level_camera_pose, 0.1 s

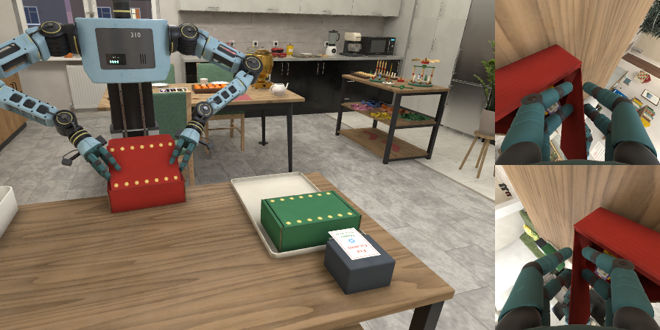R -418 450 957, 71 61 -34, -26 68 68, 12, tips 19 -14 131, 19 14 131, -19 14 130, -19 -14 131. L -228 449 1030, -31 61 -73, 26 -68 -69, 13, tips 19 15 131, 19 -14 131, -19 -14 131, -19 15 131. Base. Camera 1371, 1 40 92, 100 -2 0
R395612489571561466474568568012t500500500i500500500m500500500r500500500 L443612507469561427526432431013t500500500i500500500m500500500r500500500 B500500500

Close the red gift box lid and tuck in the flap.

R395613489571562466474568568013m500499500r500503500 L443612507469561427526432431014t500499500m500502500r500496499
